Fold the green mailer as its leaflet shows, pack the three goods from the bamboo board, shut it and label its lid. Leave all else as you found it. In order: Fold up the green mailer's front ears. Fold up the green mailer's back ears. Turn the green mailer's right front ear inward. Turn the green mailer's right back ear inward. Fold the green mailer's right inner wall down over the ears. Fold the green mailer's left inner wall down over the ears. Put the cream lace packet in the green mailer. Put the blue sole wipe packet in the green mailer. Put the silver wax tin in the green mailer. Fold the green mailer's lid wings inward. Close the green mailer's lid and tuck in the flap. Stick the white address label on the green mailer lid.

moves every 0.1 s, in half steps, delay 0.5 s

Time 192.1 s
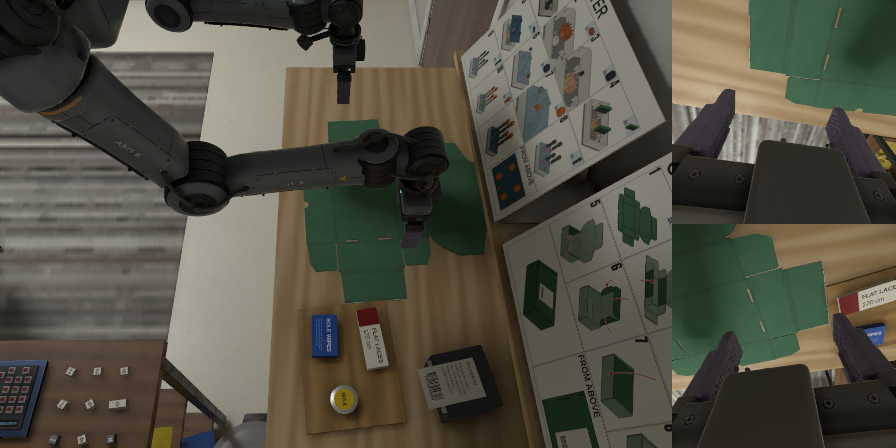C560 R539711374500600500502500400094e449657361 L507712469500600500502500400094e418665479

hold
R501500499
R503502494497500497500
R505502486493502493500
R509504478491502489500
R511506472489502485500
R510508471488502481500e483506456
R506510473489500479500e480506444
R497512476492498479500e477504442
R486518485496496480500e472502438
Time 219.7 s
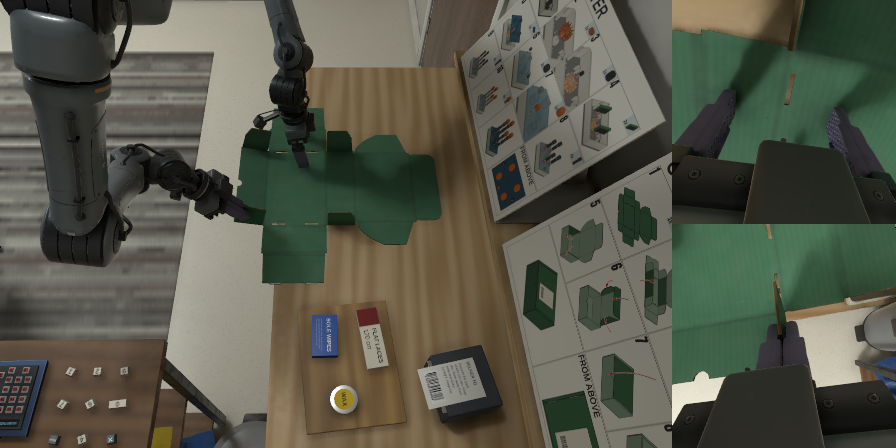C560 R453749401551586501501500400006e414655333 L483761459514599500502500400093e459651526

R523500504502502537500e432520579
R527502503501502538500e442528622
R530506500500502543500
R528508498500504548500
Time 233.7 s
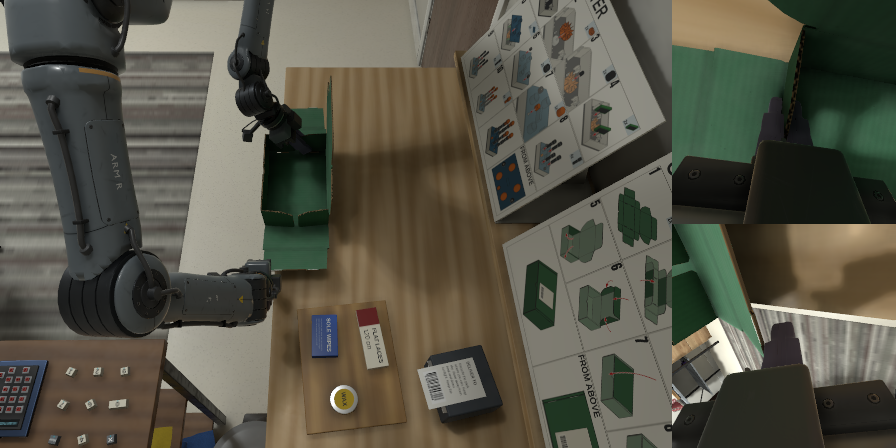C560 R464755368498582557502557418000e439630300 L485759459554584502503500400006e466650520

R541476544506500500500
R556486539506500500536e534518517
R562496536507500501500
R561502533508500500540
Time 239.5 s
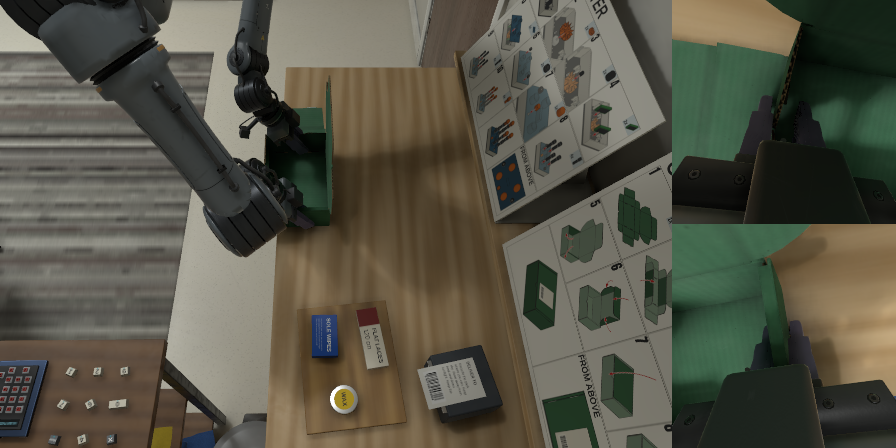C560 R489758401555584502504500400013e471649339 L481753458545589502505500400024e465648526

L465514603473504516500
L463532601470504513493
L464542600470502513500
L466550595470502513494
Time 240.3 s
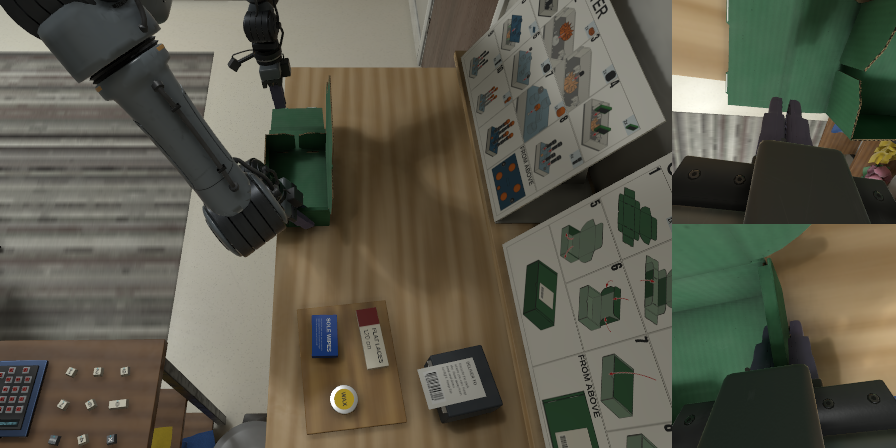C560 R489758401554584502504500400013e471648339 L466745485513596476503475403006e443629559

L495558488486500501500
L499550477489500501500
L501536474492500500500
L501522472493500499500
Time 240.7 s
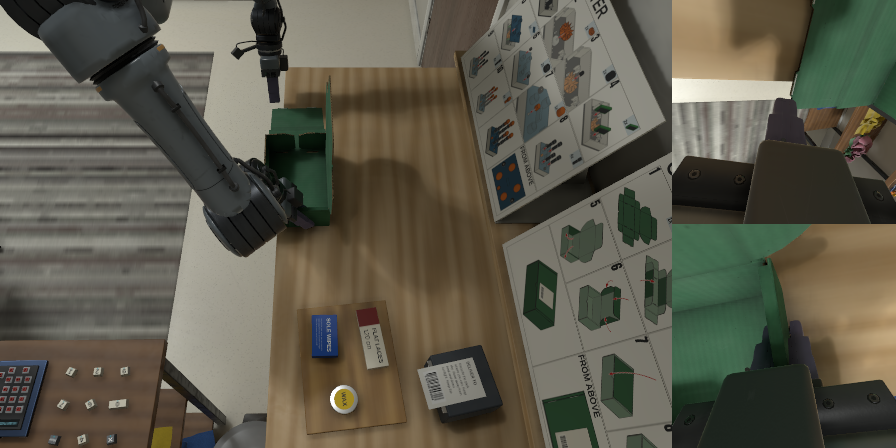C560 R489758401554584502504500400013e471649339 L460762501503588453505453412000e442630559

L499500480496500499500
L501478487497500500500
L500460494
L501450493
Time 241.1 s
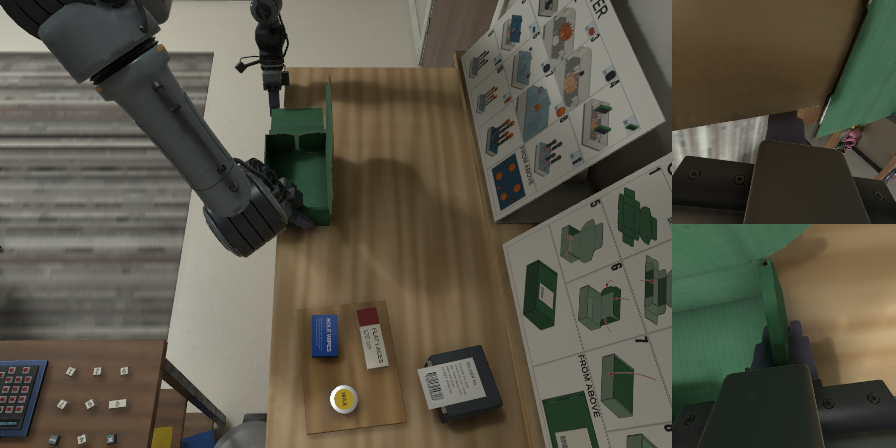C560 R489758401554584502504500400013e471649339 L460773497503583445505445417000e443641549

L499442486
L500438482e501458535
L500438476e503462530
L501440469
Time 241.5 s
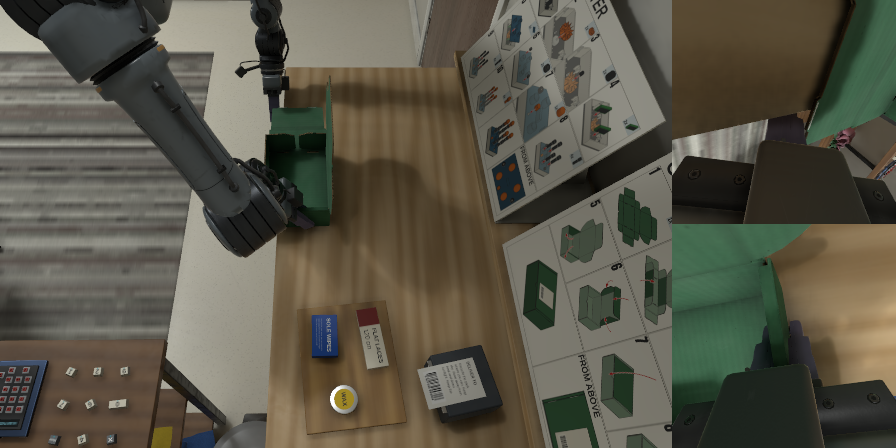C560 R489758401554584502504500400013e471649339 L460770494503582443504443418000e442641549

L501442463
L503444457500500500510
L507450453499500499507
L516458452497500500524
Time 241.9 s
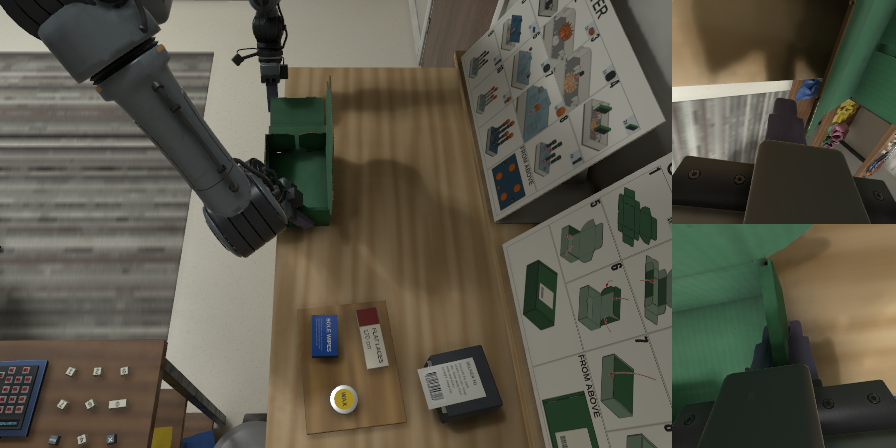C560 R489758401554584502504500400013e471649339 L460755490503582443504443418000e442630559

L536468454494500500500
L554480460493500499540
L565492464492500500537
L566500468492500500532
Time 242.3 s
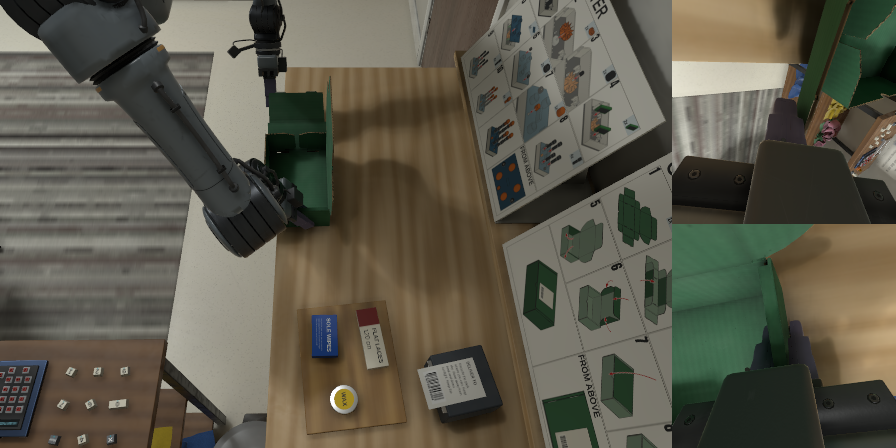C560 R489758401554584502504500400013e471648339 L461743481503582443504443418000e441625562

L554504470493500499500e531518477
L537506477496500499500
L521504489
L505502497
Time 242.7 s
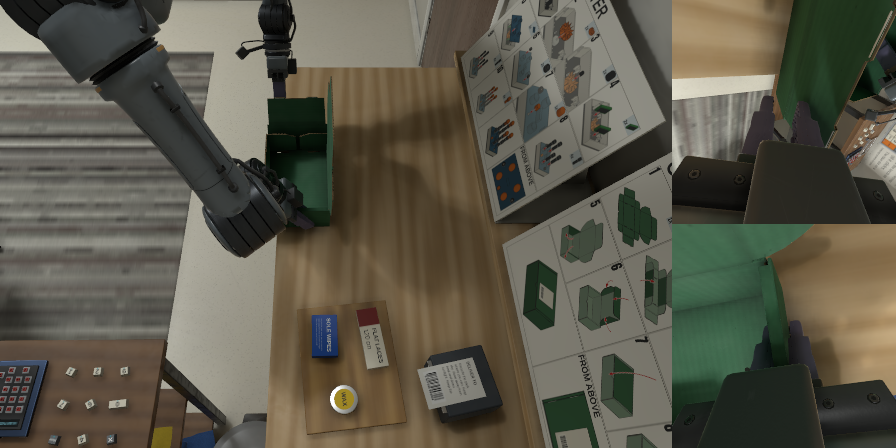C560 R489758401554584502503500400013e471649339 L472738472503579439504439421036e446627560

hold
hold
hold
hold
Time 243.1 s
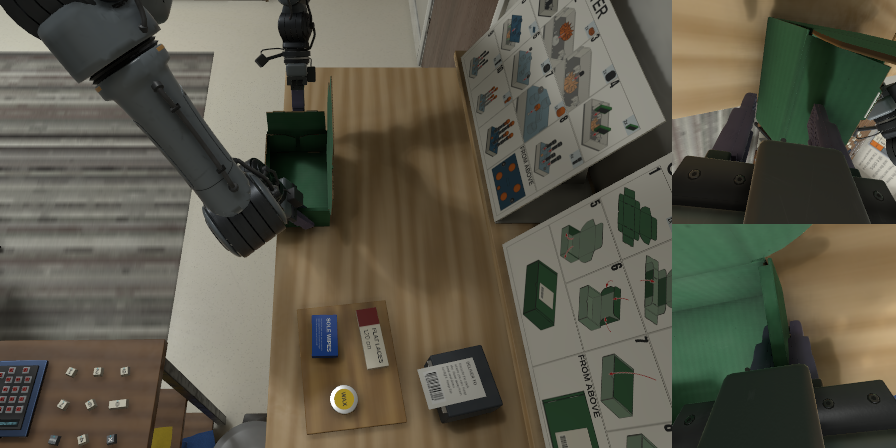C560 R489758401554584502504500400013e471649339 L481739467503577436504436423054e451630556

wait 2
R500506500 L504502490
L510504477
R500506497 L513508461
L513514453504500501500
L511524451513500501500
L509534457521500500500
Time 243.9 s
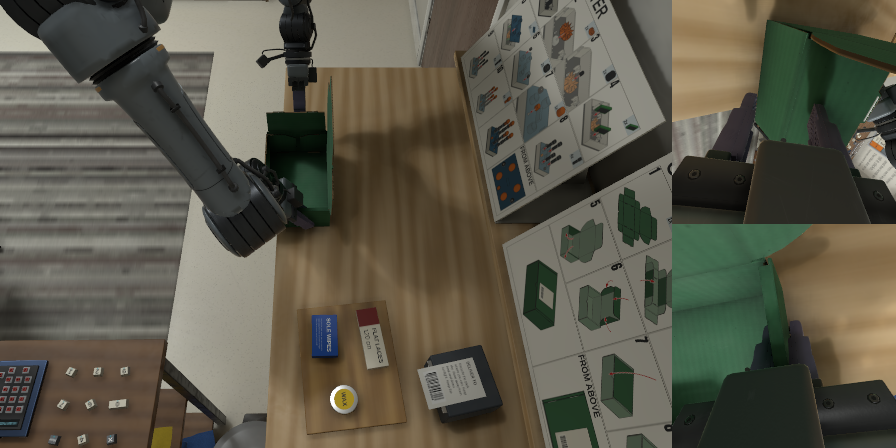C560 R489758401554584502504500400013e471648339 L481739467503577436504436423054e451631555

L503544470534500501500
L498548485544500502492e538532443
L497542497551500503500e543528437
L499534507555500501483
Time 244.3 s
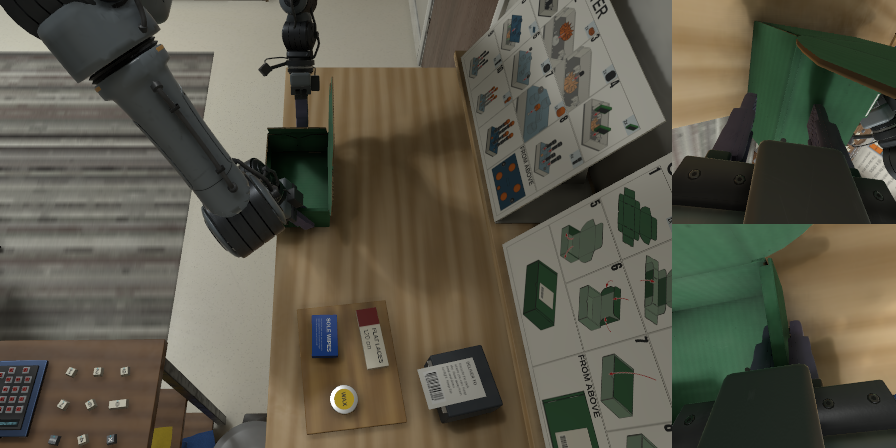C560 R489758401554584501502500400013e471648339 L483741459502579438504438422053e455636549

L498526511552498496500
L499520516546498488475
L505514512532500470500e508510470
L507510507519500452490e515498489
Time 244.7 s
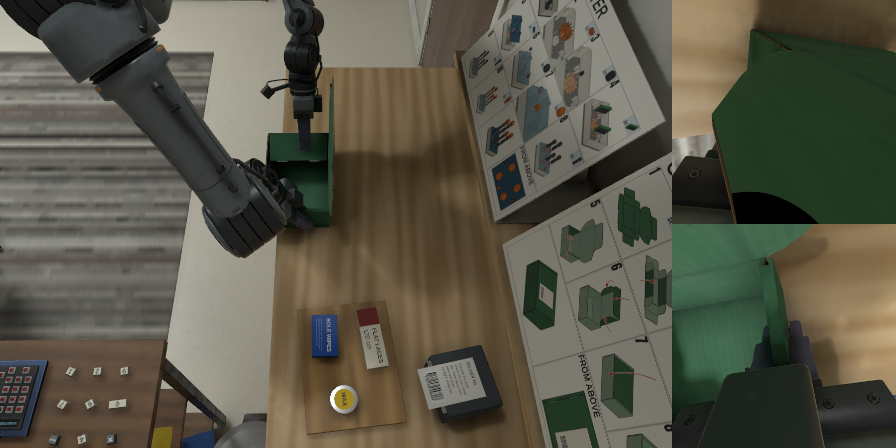C560 R489758401554584502503500400013e471649339 L484750453502592461504461408054e462643537

L506510511515500447490e530492481
L505512518515500447490e545496452
L503512521514498454500e543502434
L501514523517498466490e527510433
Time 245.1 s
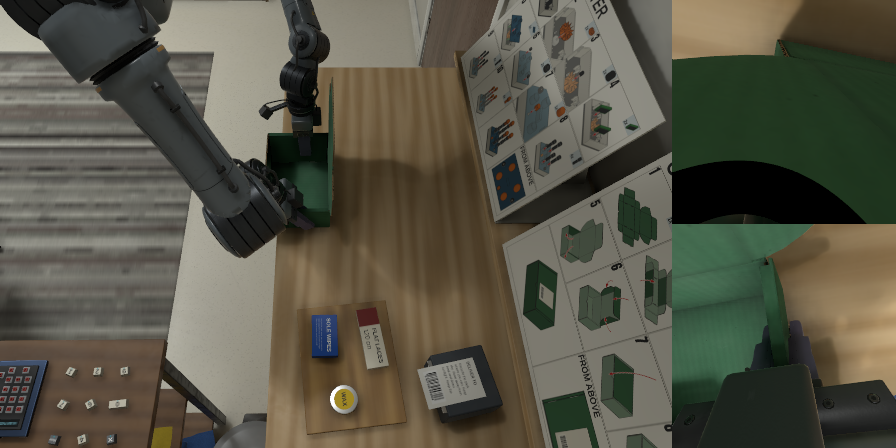C560 R489758401554584502503500400013e471648339 L485755456509600496504496400027e466647526

L501514520515498481490e507512456
L501512517511496491490
L501512517508496497490
L499516513
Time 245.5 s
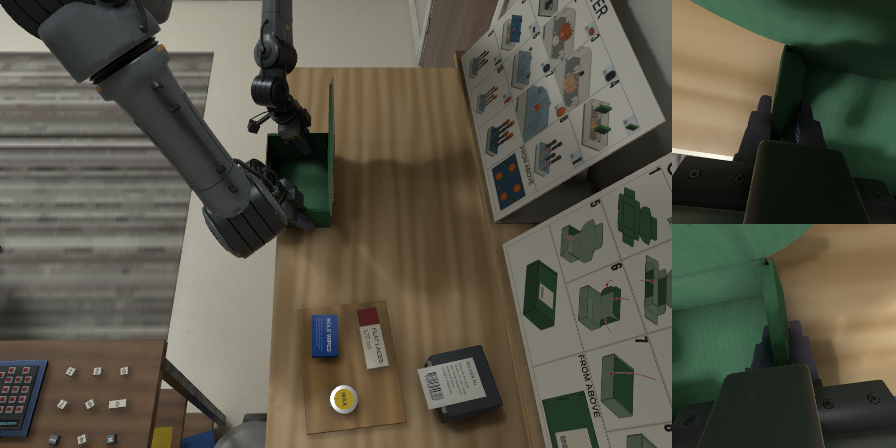C560 R489758401554584502504500400013e471648339 L486754457541591502503501400025e473645523

L499522513508498500500
L499526513506498500493
L499524510
L499522507503498500500
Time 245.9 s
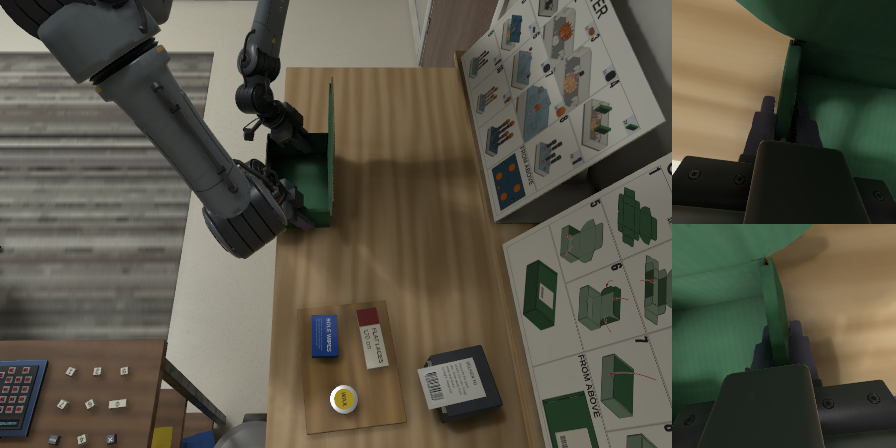C560 R489758401554584502504500400013e471648339 L487755458555583505504504400017e478645514

L499522507
L499520507503498497500
L500518506501500496500
L500516506500500494506
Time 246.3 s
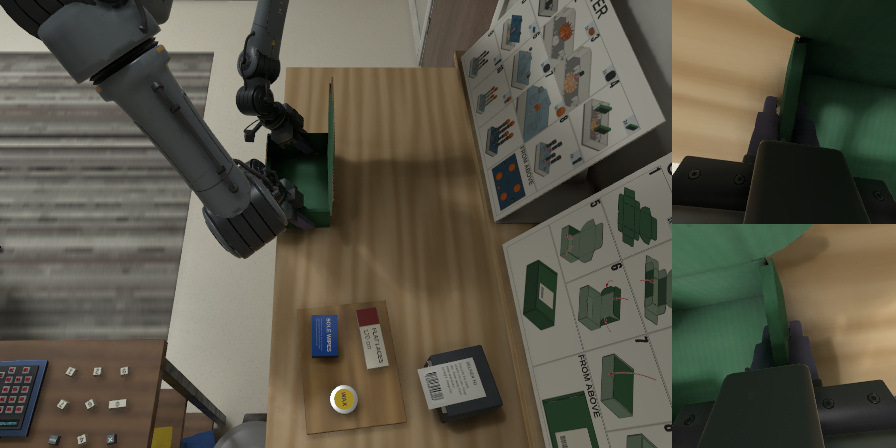C560 R489758401554584502504500400013e471648339 L487757459555583506504504400016e476646514

L502514504498500496500
L500512503497500495500
L500510503
hold
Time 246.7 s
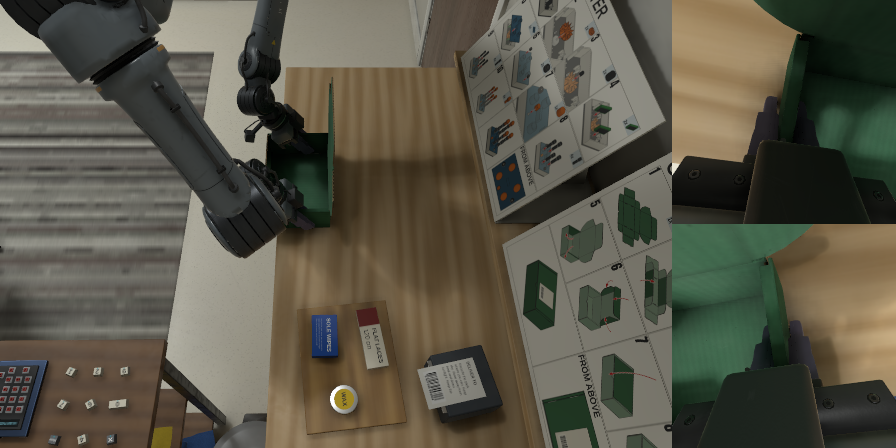C560 R489758401554584502504500400013e471648339 L487757458554584505504503400015e476646515

L500510503501500496500
hold
hold
hold
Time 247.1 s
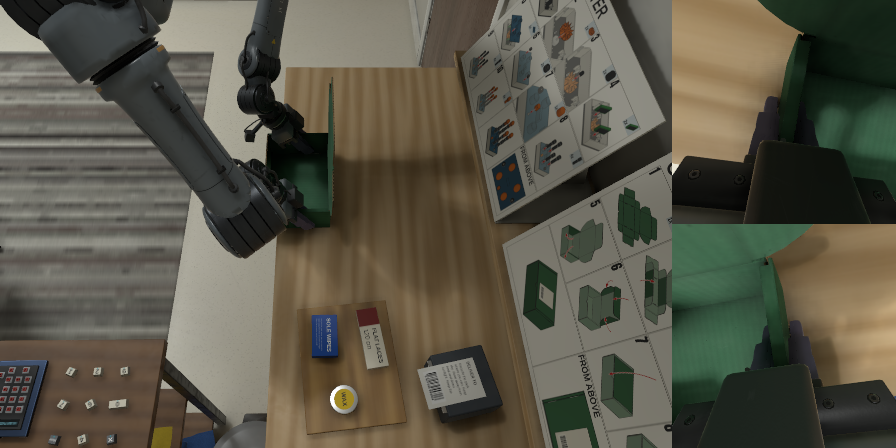C560 R489758401554584502504500400013e471648339 L487757458554584502505500400014e476646515

L500510503501500496510
L500510503501500496505
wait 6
L499508504504500496500
L499500504508500497500
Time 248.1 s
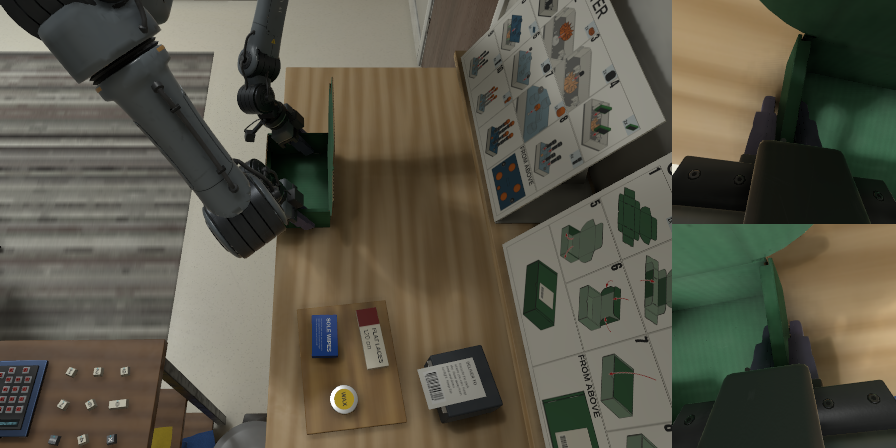C560 R489758401554584502504500400013e471648339 L487757458554584502505499400019e476646515

L497496506511500497500
L496494504511500497500
L497494503507500498500
hold
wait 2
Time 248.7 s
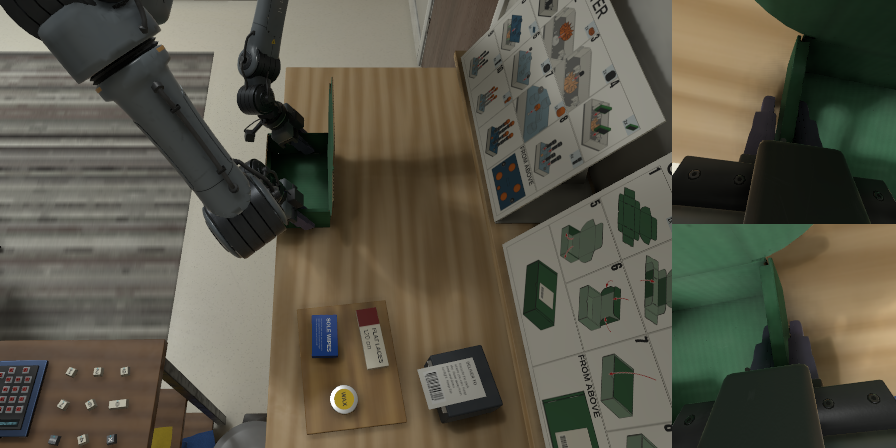C560 R489758401554584502504500400013e471648339 L487757459555583506505504400019e476646515

L499500501501500499490
hold
hold
hold
hold
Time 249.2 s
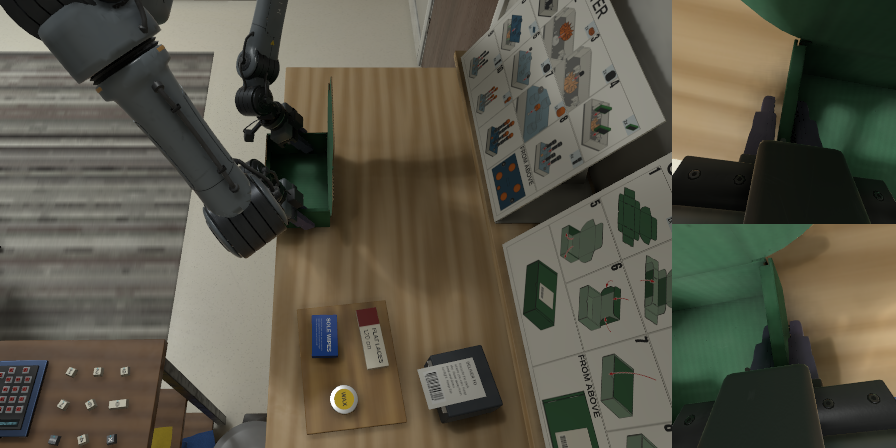C560 R489758401555584502504500400013e471648339 L487756459555583509505507400019e476646514

hold
hold
hold
L497502503503498500490
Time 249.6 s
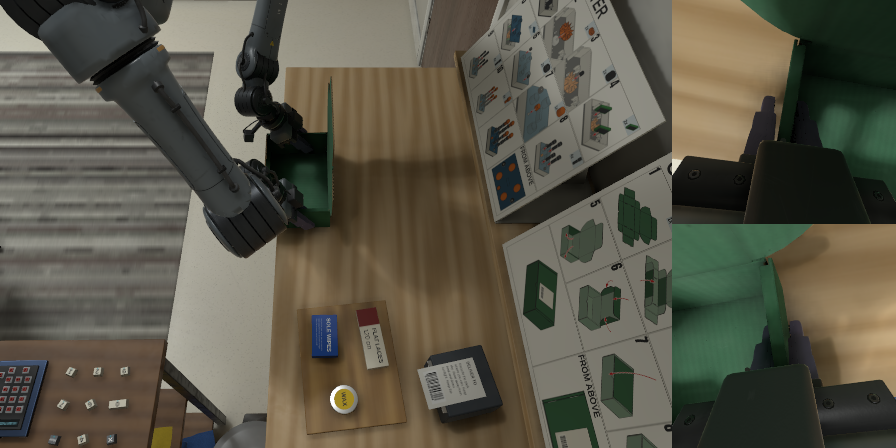C560 R489758401555584502504500400013e471648339 L486756459556582509505507400016e476646514

L497504503
L499508504
L500514503
L499520504504498501507
L499526504503498500500
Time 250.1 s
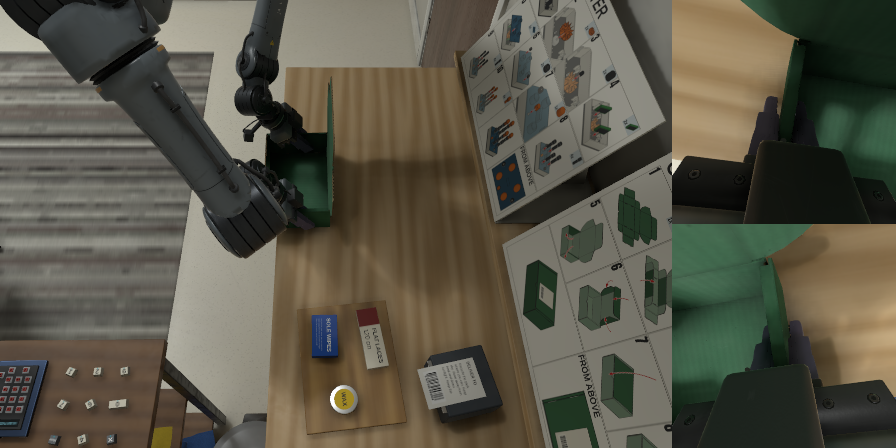C560 R489758401554584502504500400013e471648339 L486756459556583508505506400015e476646514

L500526503
L499524504504498498500
hold
L500518503503500497500
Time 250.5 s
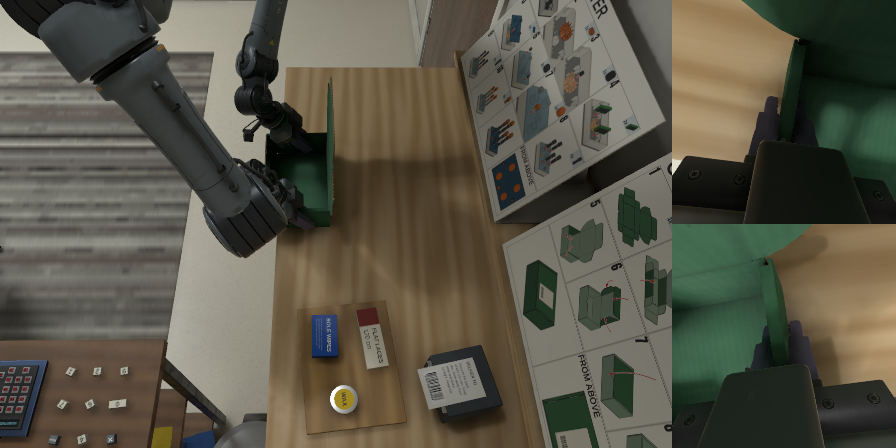C560 R489758401554584502504500400013e471648339 L486756459555583506505505400014e476646514

L501516501501500496500
L501514501500500494500
L503512500497500495500e506502481
L501508499497500495500e509500481
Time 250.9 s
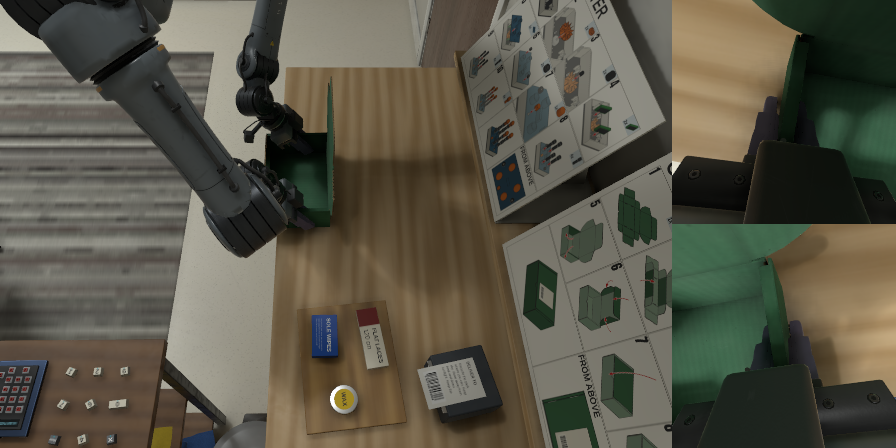C560 R489758401554584502504500400013e471648339 L486758459554584506505504400015e475647515

L501508499497500495500
hold
hold
R501504499 L505504497
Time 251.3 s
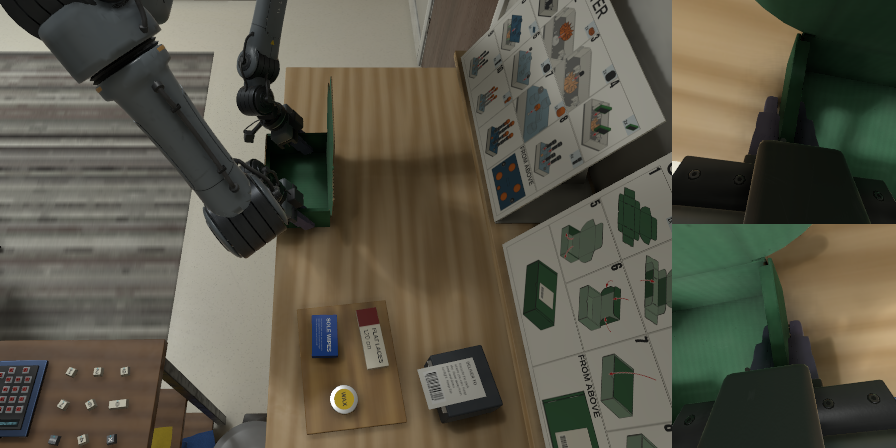C560 R489758401554584502504500400013e471648339 L486758458554584504505501400014e476646515

R508502494 L514502494
R522500482e494498486 L530500481
R537500471500500497504 L545500471501502496510
R542500465 L552502466501502496503
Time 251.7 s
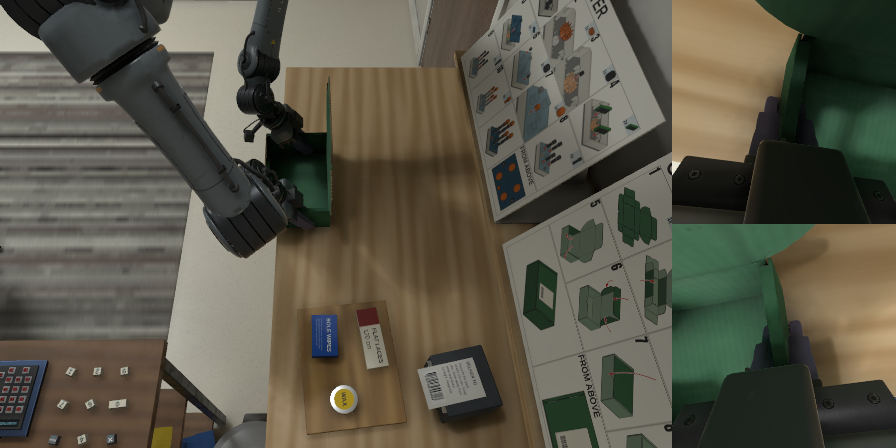C560 R489758401554584502504500400013e471648339 L486758458554584503505500400014e476646515

R542502468501500499523 L551502467500502497522
R532500473501500499500 L544502472500502497500
R526500477500502500500 L533500478
R513500488 L519498488500500497500
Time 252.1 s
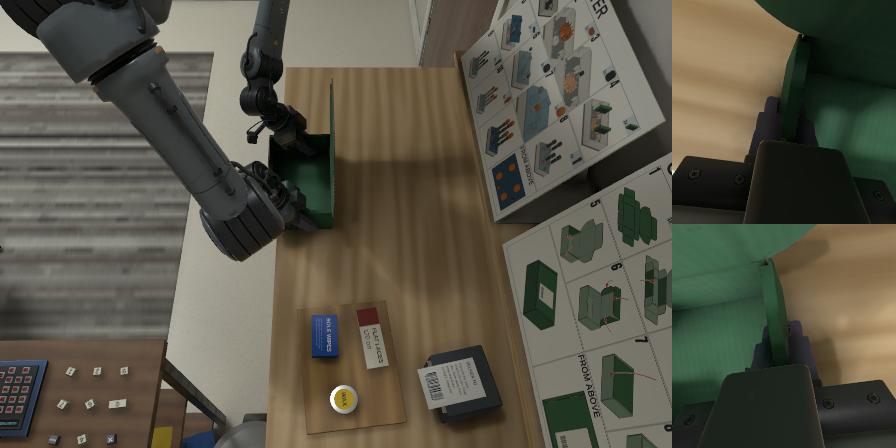C560 R493757397555583502503500400013e470648336 L491757455555584502504500400014e477646514

R504498498 L507498495500500500500
R497492500500498503500 L497492500500498503500
R494482500499500510500 L490482499500498508500e502492518
R484464499500500521500 L480464498500500518500e495488541
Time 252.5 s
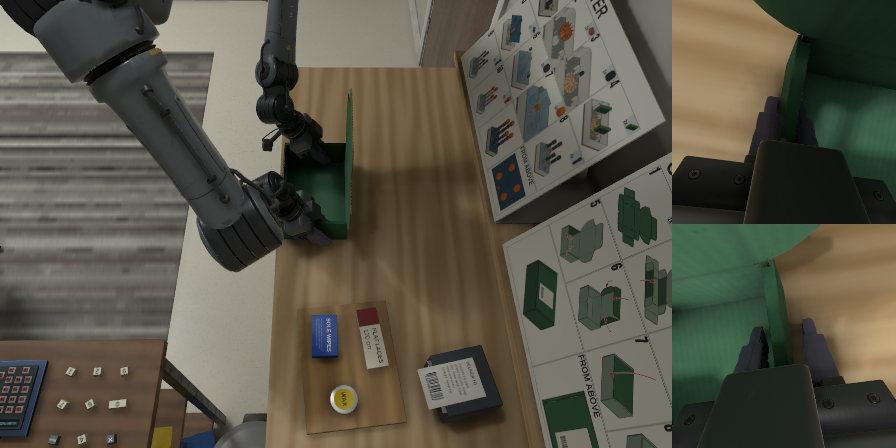C560 R500757391555584501501500400036e470645331 L500757449555584501502500400023e477646511

R477448501502500528500 L473448497499500528500e474494560
R480448501500500533500 L473450497499500534500
R482456500499498534500e462500471 L482456500499502534500
R487460494498494536505e464508484 L488460505500504533500
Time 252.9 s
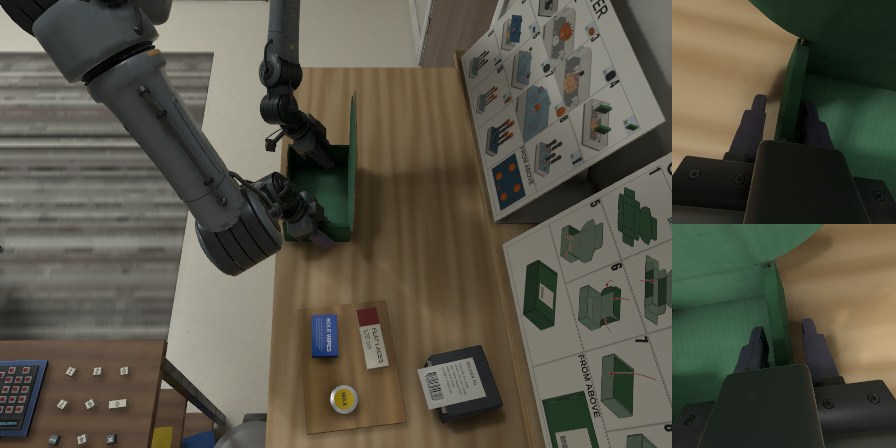C560 R500755391552585501502500400036e470643328 L500755449552586501502500400036e477646513

R490466467496480531500 L491460516500520527500
R497470438494460524511 L494460527501540520500
R505480416494444516500 L499464537499556510500
R516490404492434509507 L502470542497566500500
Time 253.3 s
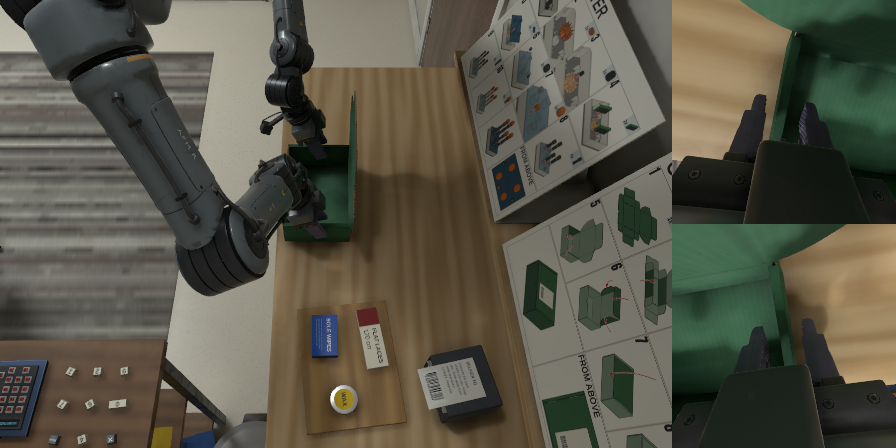C560 R496744391531595501502500400036e465639318 L494744448530595500501500400036e469647525

R527500406495430506500 L501472547497570497500
R543506410495428506507 L501470547497572497500
R553508411493428505500 L504470547496572496500e507440558
R557508412495430503507 L501470549496570496500e503440554
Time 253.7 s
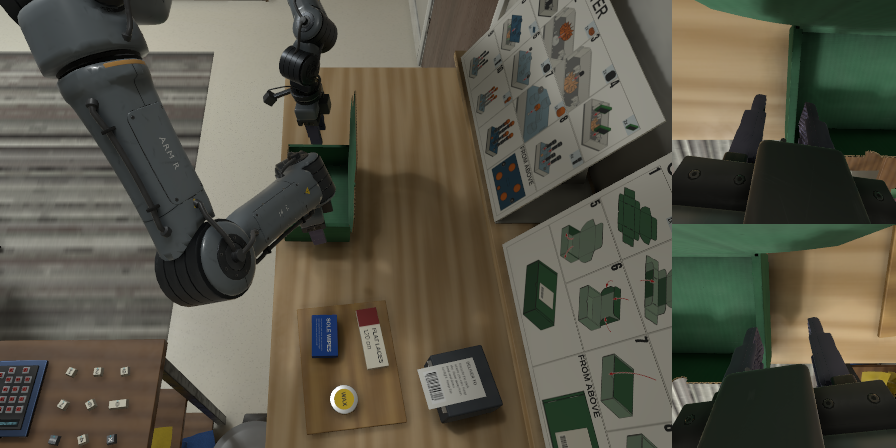C560 R495737379513599502530498405047e464633311 L493735454515599494474498404036e467644531

R556508413496430504500 L500472548496570496500e497446548
R555508412496430504507 L498472547494570497500e494450543
R555508412495430503500 L500472545496566496500e495454536
R555508415495430503503 L499476540497560497500
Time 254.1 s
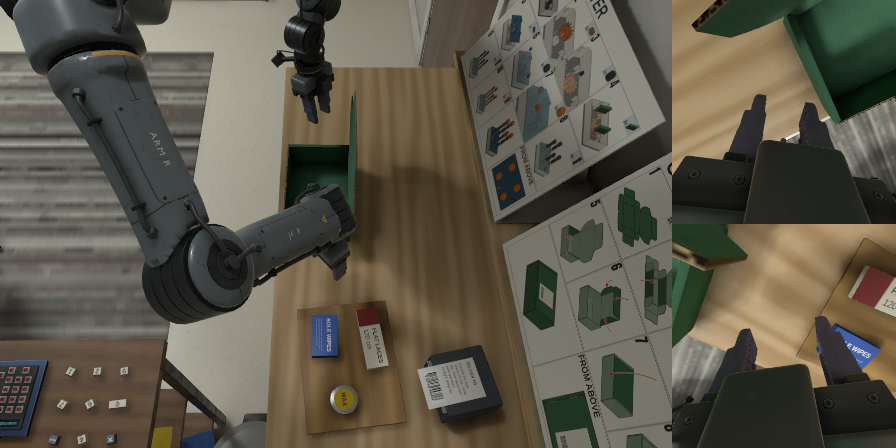C560 R504738358507600503576497435061e466623305 L494728464512598484427498432036e469631545

R546506428495442503500 L499484526497540497500
R533502449496458502500e528490514 L499494513499518499500
R516502474499478501500 L497500506500506500500
L500500500
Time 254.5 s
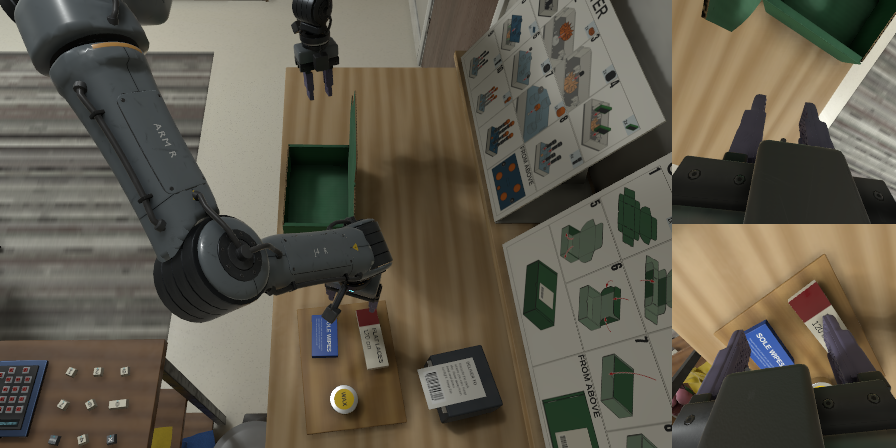C560 R516740339502600502599498483075e471619305 L493722475505597476402499478036e468620555

R500502500
hold
R500502500500500500496
R500514503
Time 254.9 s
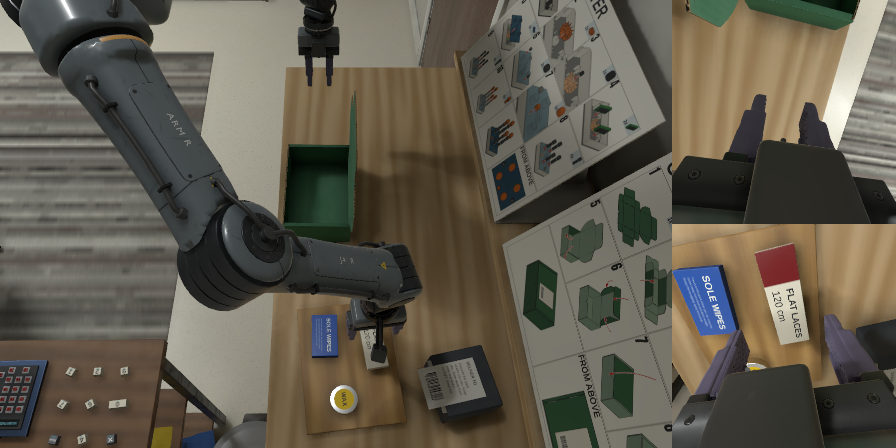C560 R524741327500600500599500516078e476617307 L493719479501597474400500498036e467616557

R497530506500498500495
R498548511
R499560513499498499495
R498558509
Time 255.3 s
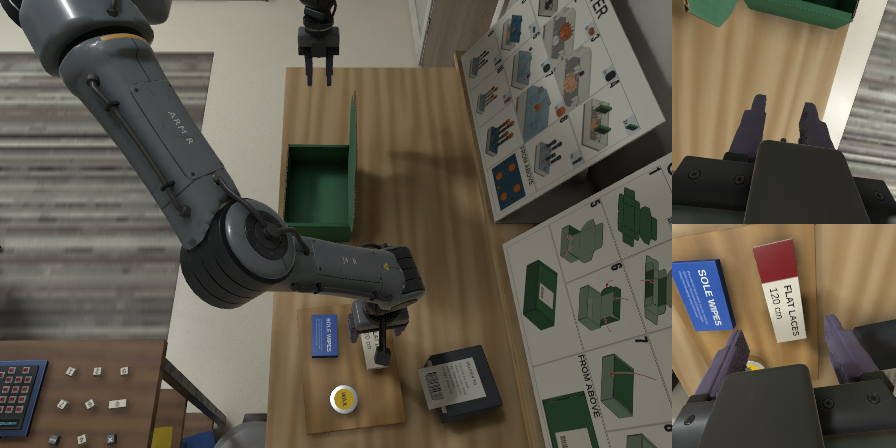C560 R524741327500600500599500517078e477617308 L493719478501597474400500498036e467616557

R499548504500500500500
R500534500
R500522500
R500510500
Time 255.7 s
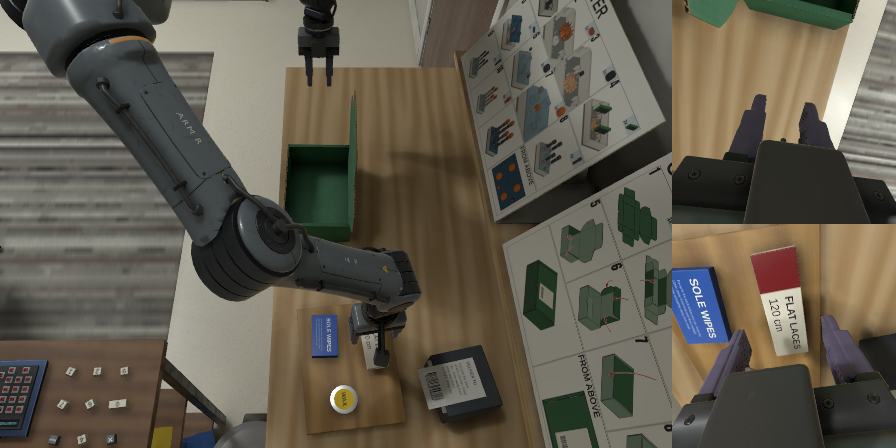C560 R524751329500600500598500518068e479623314 L493719478501597474400500498036e467616557

hold
R500500500
R500500500500500500495
R500500500
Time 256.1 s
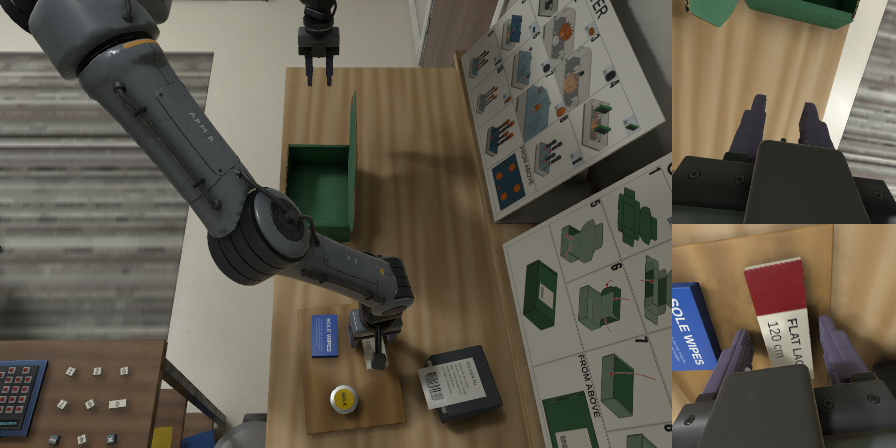C560 R523759329500600500598500518068e480629319 L493719479501597474400500498036e467616557

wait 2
R500500500500500500495
hold
R500500500500500500495
hold
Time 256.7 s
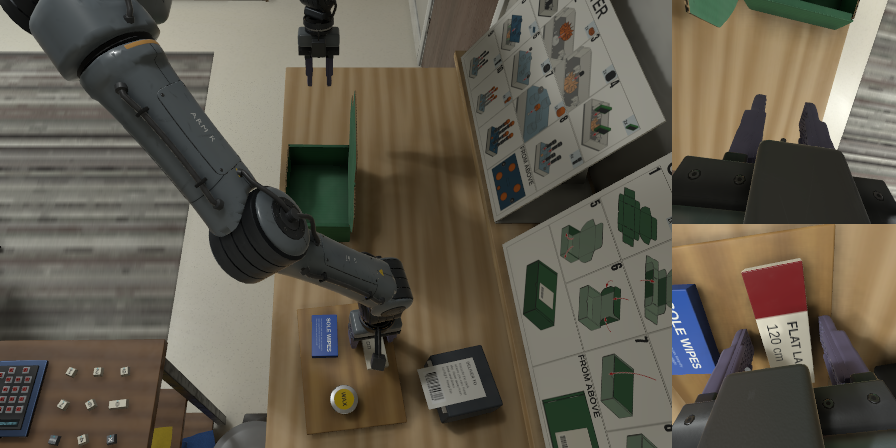C560 R524759329500600500598500518068e480630320 L493719479501597474400500498036e467616557

R500500500500500500495
hold
R500500500500500500495
hold
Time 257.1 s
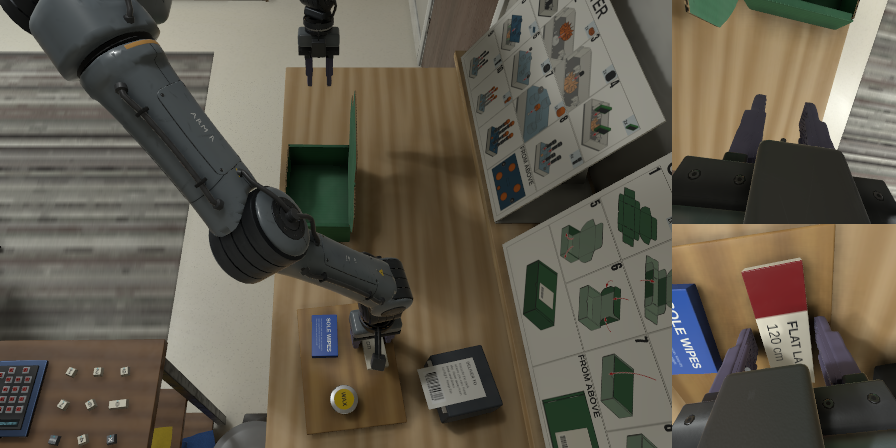C560 R524759329500600500598500518055e480630320 L493719479501597474400500498036e467616557

R500500500500500500495
hold
R500500500500500500495
R500490500
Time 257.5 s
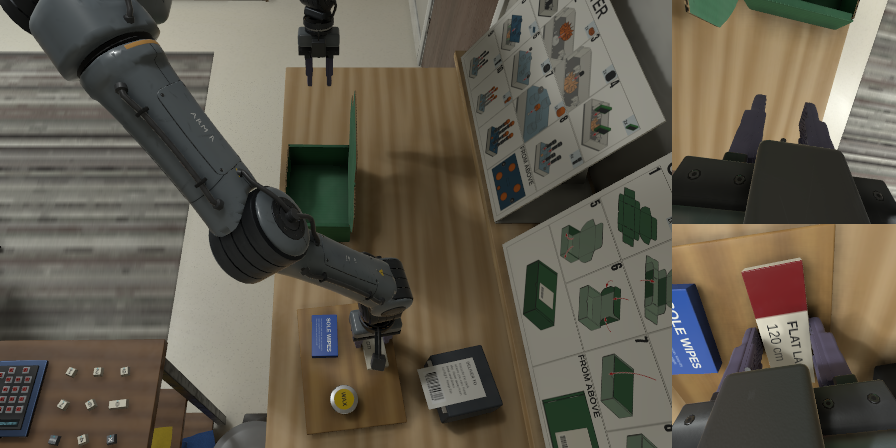C560 R524759329500600500598500518045e480629320 L493719479501597474400500498036e467616557

R500478500
R501462499500500500505
R501450499
R501456499
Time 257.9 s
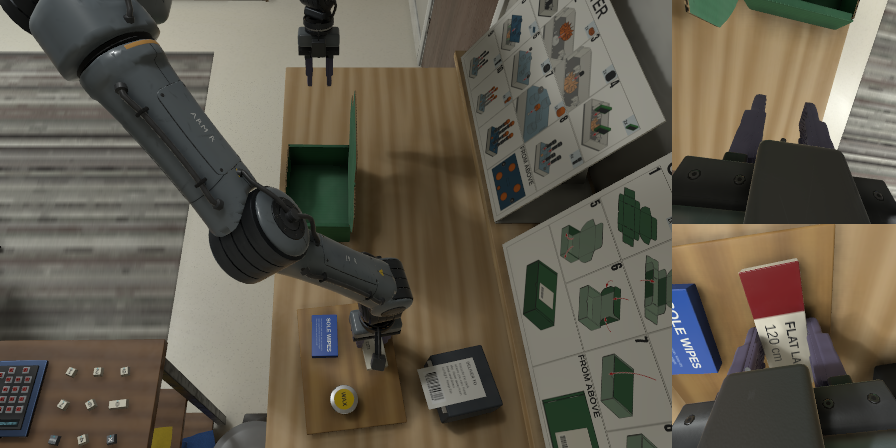C560 R524759329500600500598500518044e480629320 L493719479501597474400500498036e467616557

R500470500
R500484503
hold
hold
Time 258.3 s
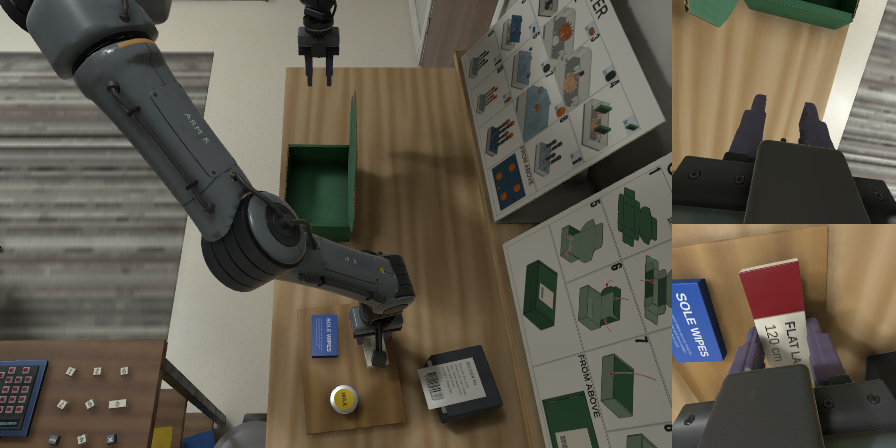C560 R524752329500600500598500518044e478624314 L493719479501597474400500498036e467616557

hold
hold
hold
hold
